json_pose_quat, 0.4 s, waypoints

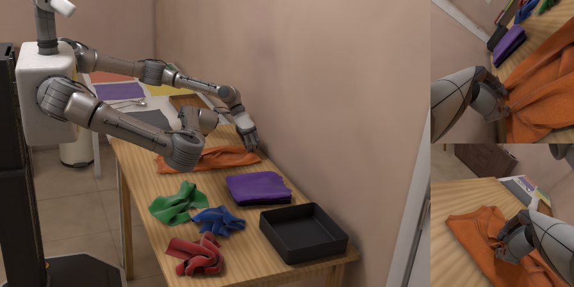R 537 38 811, 1 -2 -100, -28 96 -2, 20, tips 16 32 134, 24 69 135, 7 69 135, -11 69 131. L 802 75 816, 26 -8 -96, -12 99 -12, 26, tips 15 -30 134, 25 -72 135, 7 -72 135, -11 -73 131. Base. Camera 145 -1669 1747, 25 86 -44, 96 -26 4
{"right": {"position": [0.537, 0.038, 0.811], "rotation": [0.001, -0.140, 0.990, -0.009], "gripper": 0.020, "thumb": [0.016, 0.032, 0.134], "index": [0.024, 0.069, 0.135], "middle": [0.007, 0.069, 0.135], "ring": [-0.011, 0.069, 0.131]}, "left": {"position": [0.802, 0.075, 0.816], "rotation": [0.127, -0.068, 0.988, -0.051], "gripper": 0.026, "thumb": [0.015, -0.030, 0.134], "index": [0.025, -0.072, 0.135], "middle": [0.007, -0.072, 0.135], "ring": [-0.011, -0.073, 0.131]}, "base": [0.000, 0.000, 0.000]}

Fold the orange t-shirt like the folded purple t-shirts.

{"right": {"position": [0.548, -0.001, 0.815], "rotation": [0.016, -0.126, 0.983, -0.136], "gripper": 0.027, "thumb": [0.015, 0.029, 0.134], "index": [0.024, 0.072, 0.135], "middle": [0.007, 0.072, 0.135], "ring": [-0.011, 0.073, 0.131]}, "left": {"position": [0.799, 0.041, 0.819], "rotation": [0.127, -0.080, 0.981, -0.120], "gripper": 0.027, "thumb": [0.016, -0.029, 0.134], "ring": [-0.011, -0.074, 0.131]}}
